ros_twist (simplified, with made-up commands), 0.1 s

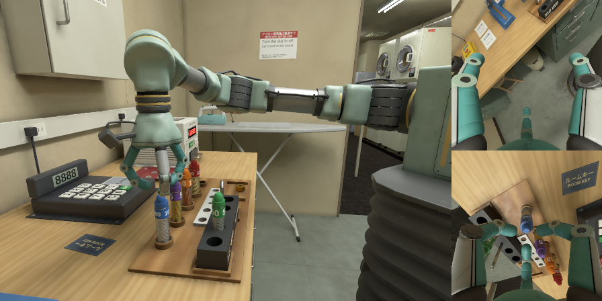R 562 -319 126, 0 0 -100, -4 -100 0, 35, tips 0 -26 132, 22 13 132, -22 13 132. L 379 179 265, 48 -55 -68, -78 -62 -4, 142, tips 0 82 147, 71 -41 147, -71 -41 147. Base. Camera 646 121 308, -44 -86 -23, -89 46 0

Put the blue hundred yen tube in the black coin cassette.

right_twist: {linear: {x: -0.003, y: -0.004, z: -0.032}, angular: {x: 0.00, y: 0.00, z: 0.00}}
right_gripper: {position: 0.035}
right_thumb: {thumb_x: 0.000, thumb_y: 0.000, thumb_z: 0.000}
right_index: {index_x: 0.000, index_y: 0.000, index_z: 0.000}
right_middle: {middle_x: 0.000, middle_y: 0.000, middle_z: 0.000}
left_twist: {linear: {x: 0.000, y: 0.000, z: 0.000}, angular: {x: 0.00, y: 0.00, z: 0.00}}
left_gripper: {position: 0.142}
left_thumb: {thumb_x: 0.000, thumb_y: 0.000, thumb_z: 0.000}
left_index: {index_x: 0.000, index_y: 0.000, index_z: 0.000}
left_middle: {middle_x: 0.000, middle_y: 0.000, middle_z: 0.000}
cmd_vel: {linear: {x: 0.000, y: 0.000}, angular: {z: 0.00}}
